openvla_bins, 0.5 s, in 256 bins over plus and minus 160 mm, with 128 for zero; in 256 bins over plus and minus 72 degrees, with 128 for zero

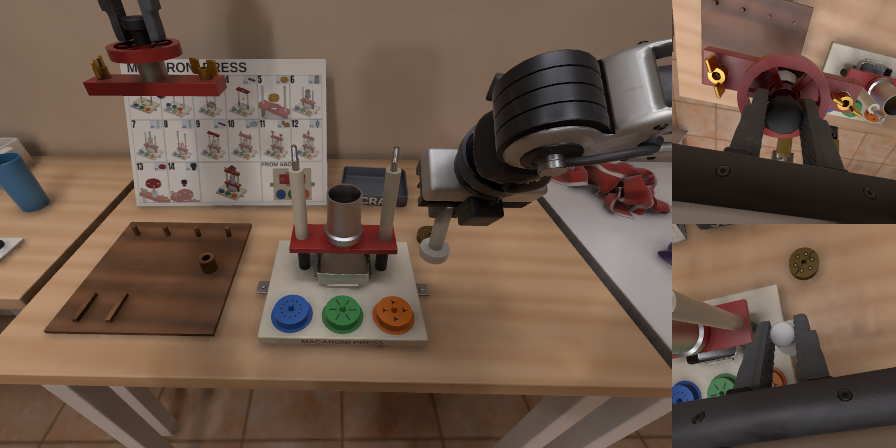R 145 -21 416, 1 26 97, 100 1 -2, 18. L -227 -225 363, 0 76 64, 100 1 -2, 28. Base. Head 0 40. Camera 1203, 0 -76 -64

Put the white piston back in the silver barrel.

63 97 81 128 128 128 1 128 128 128 128 128 128 42 128 128 128 128 128
